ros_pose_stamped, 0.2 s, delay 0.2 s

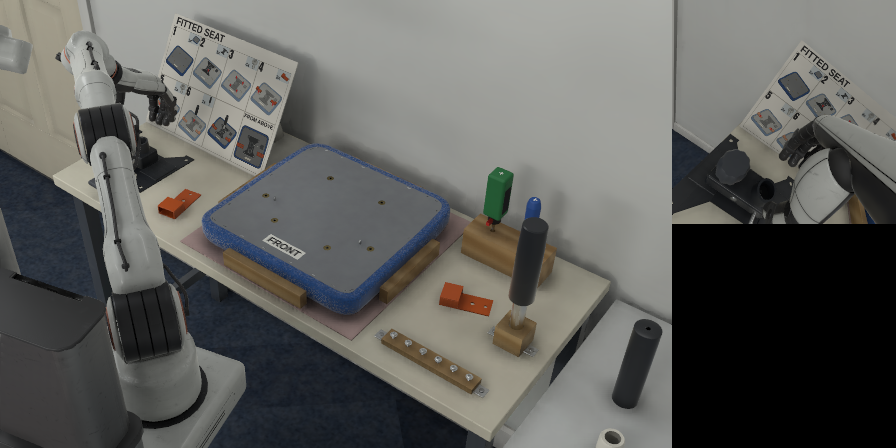R 730 472 113, 1 0 -100, 97 -25 1, 72, tips 21 20 176, 30 113 178, 6 113 178, -18 114 173, -39 116 155. Base. Camera -748 -687 1298, 71 30 -64, 40 -92 0
pose: {position: {x: 0.7302, y: 0.4723, z: 0.1125}, orientation: {x: 0.791, y: 0.612, z: 0.004, w: 0.001}}
gripper: {position: 0.0720}
thumb: {thumb_x: 0.0214, thumb_y: 0.0200, thumb_z: 0.1765}
index: {index_x: 0.0297, index_y: 0.1132, index_z: 0.1779}
middle: {middle_x: 0.0058, middle_y: 0.1135, middle_z: 0.1777}
ring: {ring_x: -0.0176, ring_y: 0.1142, ring_z: 0.1727}
little: {little_x: -0.0388, little_y: 0.1165, little_z: 0.1551}
base: {forward: 0.0000, left: 0.0000, turn_left: 0.000}

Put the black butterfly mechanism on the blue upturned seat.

pose: {position: {x: 0.7319, y: 0.5016, z: 0.1120}, orientation: {x: 0.798, y: 0.602, z: 0.003, w: 0.000}}
gripper: {position: 0.0723}
thumb: {thumb_x: 0.0214, thumb_y: 0.0199, thumb_z: 0.1765}
index: {index_x: 0.0297, index_y: 0.1135, index_z: 0.1784}
ring: {ring_x: -0.0177, ring_y: 0.1135, ring_z: 0.1727}
little: {little_x: -0.0388, little_y: 0.1163, little_z: 0.1550}
base: {forward: -0.0001, left: 0.0000, turn_left: 0.000}
